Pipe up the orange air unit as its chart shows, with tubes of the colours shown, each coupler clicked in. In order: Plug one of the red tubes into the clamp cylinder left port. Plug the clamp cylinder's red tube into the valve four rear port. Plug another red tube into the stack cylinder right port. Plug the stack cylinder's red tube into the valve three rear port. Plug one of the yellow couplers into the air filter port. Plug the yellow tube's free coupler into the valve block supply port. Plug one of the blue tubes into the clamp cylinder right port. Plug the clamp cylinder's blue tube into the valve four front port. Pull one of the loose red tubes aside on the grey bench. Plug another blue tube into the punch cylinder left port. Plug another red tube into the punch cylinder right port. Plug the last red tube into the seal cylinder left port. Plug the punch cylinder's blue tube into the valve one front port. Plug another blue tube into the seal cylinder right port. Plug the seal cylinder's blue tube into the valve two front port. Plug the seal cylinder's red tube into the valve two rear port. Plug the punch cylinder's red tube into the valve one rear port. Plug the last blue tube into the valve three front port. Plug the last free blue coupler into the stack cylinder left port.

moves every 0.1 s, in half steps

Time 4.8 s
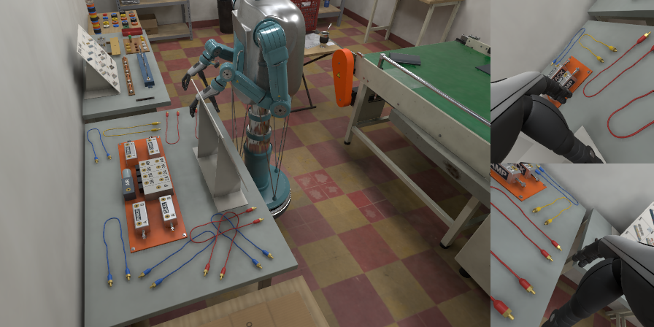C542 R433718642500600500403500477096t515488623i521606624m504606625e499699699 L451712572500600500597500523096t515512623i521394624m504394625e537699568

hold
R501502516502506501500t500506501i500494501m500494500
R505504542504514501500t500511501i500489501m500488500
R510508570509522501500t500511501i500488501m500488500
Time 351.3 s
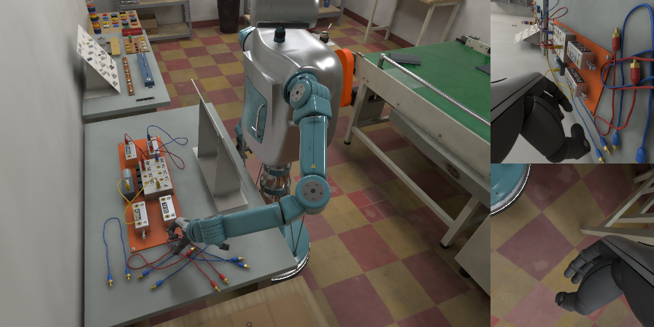C542 R504820625556570544428567486025t515527624i521567625m504567626e511701601 L438721398437574477534500406013t518473606i517433608m506456574e540664398

hold
hold
hold
hold
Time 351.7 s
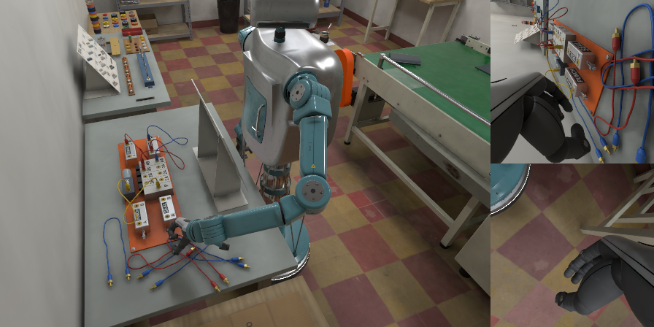C542 R504820625556570544428567486025t515527624i521567625m504567626e511701601 L438721398437574477534500406013t518473606i517433608m506456574e540664398

hold
hold
hold
hold
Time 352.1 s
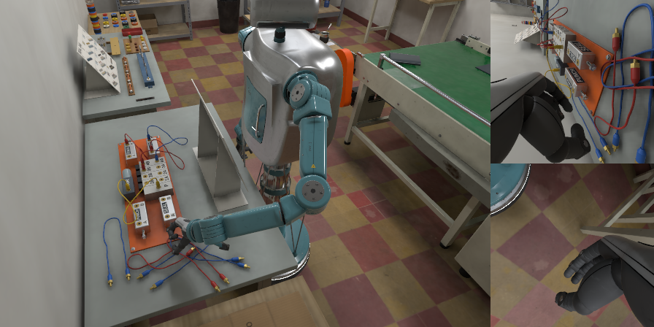C542 R504820625556570544428567486025t515527624i521567625m504567626e511701601 L438721398437574477534500406013t518473606i517433608m506456574e540664398

hold
hold
hold
hold
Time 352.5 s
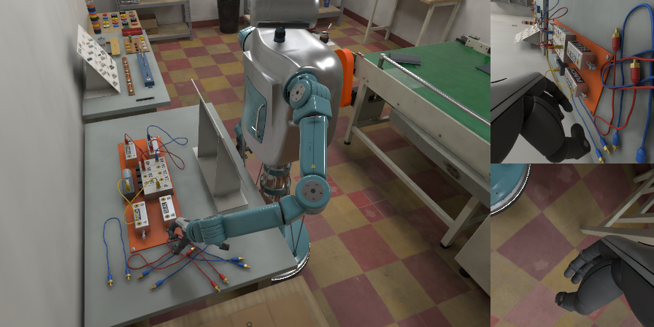C542 R504820625556570544428567486025t515527624i521567625m504567626e511701601 L438721398437574477534500406013t518473606i517433608m506456574e540664398

hold
hold
hold
hold
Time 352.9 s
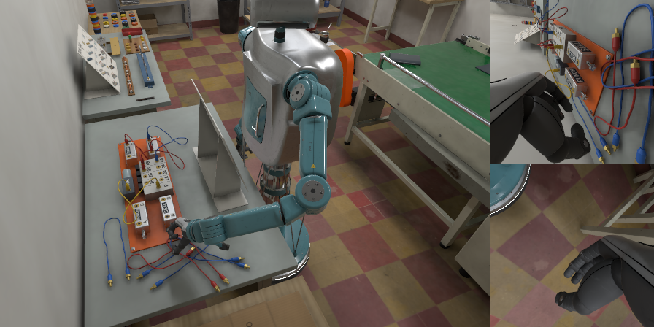C542 R504820625556570544428567486025t515527624i521567625m504567626e511701601 L438721398437574477534500406013t518473606i517433608m506456574e540664398

hold
hold
hold
hold
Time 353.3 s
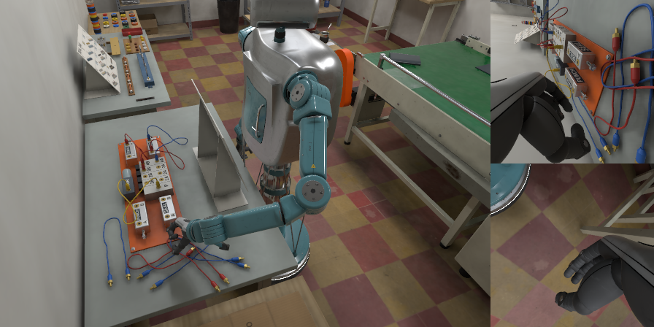C542 R504820625556570544428567486025t515527624i521567625m504567626e511701601 L438721398437574477534500406013t518473606i517433608m506456574e540664398

hold
hold
hold
hold
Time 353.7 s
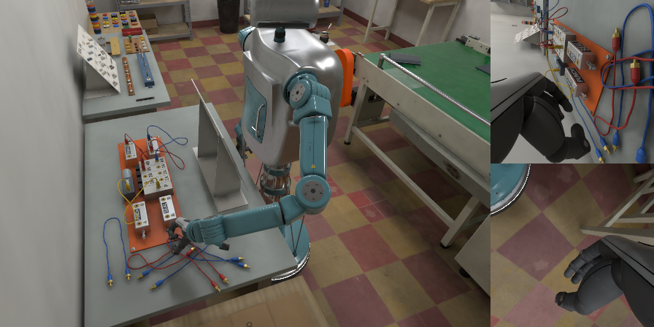C542 R504820625556570544428567486025t515527624i521567625m504567626e511701601 L438721398437574477534500406013t518473606i517433608m506456574e540664398

hold
hold
hold
hold
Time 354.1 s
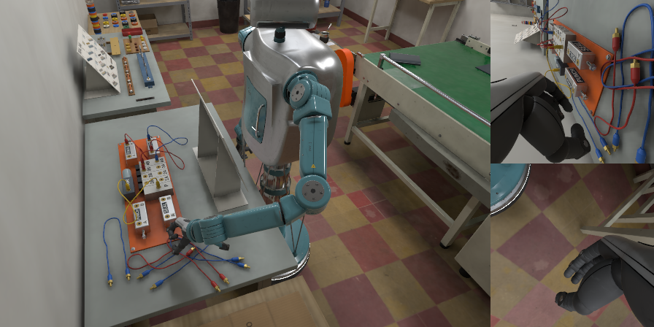C542 R504820625556570544428567486025t515527624i521567625m504567626e511701601 L438721398437574477534500406013t518473606i517433608m506456574e540664398

hold
hold
hold
hold
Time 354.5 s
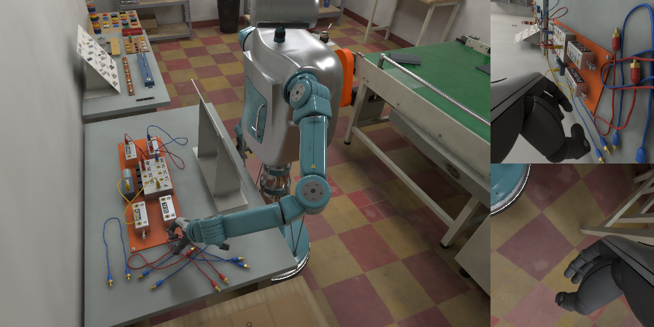C542 R504820625556570544428567486025t515527624i521567625m504567626e511701601 L438721398437574477534500406013t518473606i517433608m506456574e540664398

hold
hold
hold
hold
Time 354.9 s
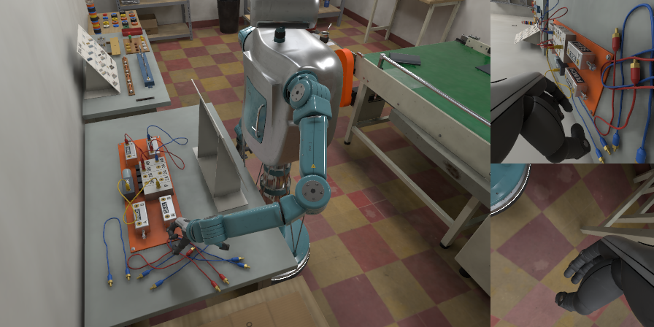C542 R504820625556570544428567486025t515527624i521567625m504567626e511701601 L438721398437574477534500406013t518473606i517433608m506456574e540664398

hold
hold
hold
hold
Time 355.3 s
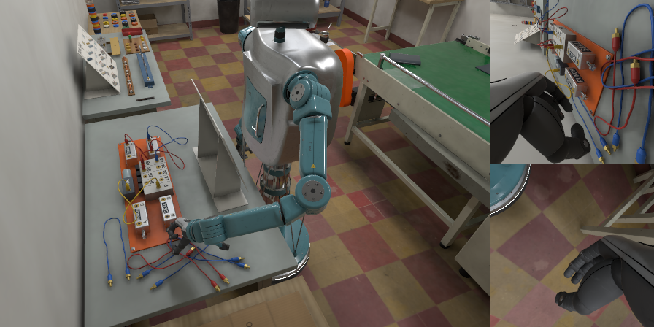C542 R504820625556570544428567486025t515527624i521567625m504567626e511701601 L438721398437574477534500406013t518473606i517433608m506456574e540664398

hold
hold
hold
hold
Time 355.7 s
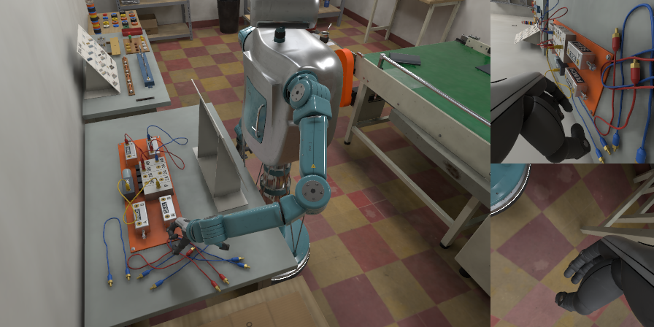C542 R504820625556570544428567486025t515527624i521567625m504567626e511701601 L438721398437574477534500406013t518473606i517433608m506456574e540664398

hold
hold
hold
hold
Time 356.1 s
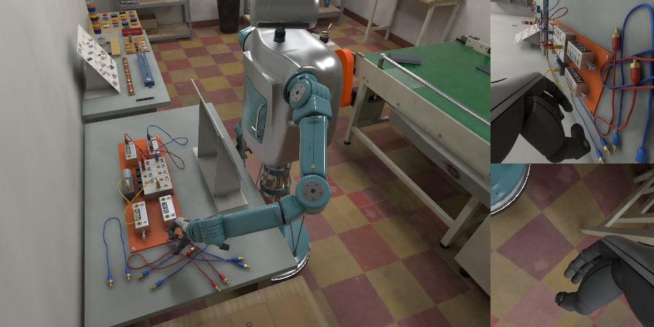C542 R504820625556570544428567486025t515527624i521567625m504567626e511701601 L438721398437574477534500406013t518473606i517433608m506456574e540664398

hold
hold
hold
hold
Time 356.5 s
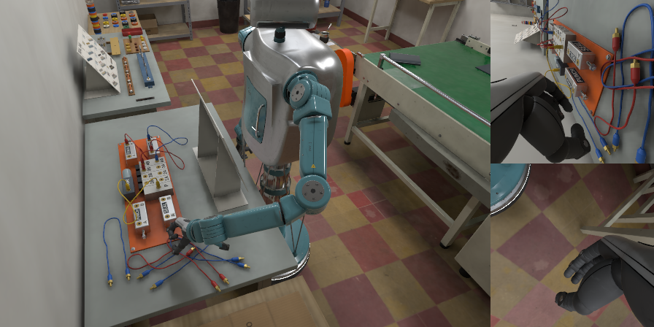C542 R504820625556570544428567486025t515527624i521567625m504567626e511701601 L438721398437574477534500406013t518473606i517433608m506456574e540664398

hold
hold
hold
hold
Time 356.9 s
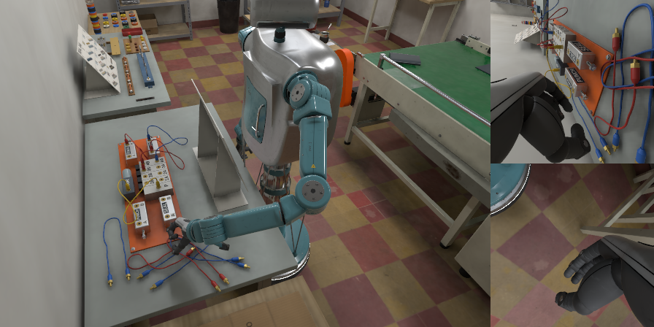C542 R504820625556570544428567486025t515527624i521567625m504567626e511701601 L438721398437574477534500406013t518473606i517433608m506456574e540664398

hold
hold
hold
hold
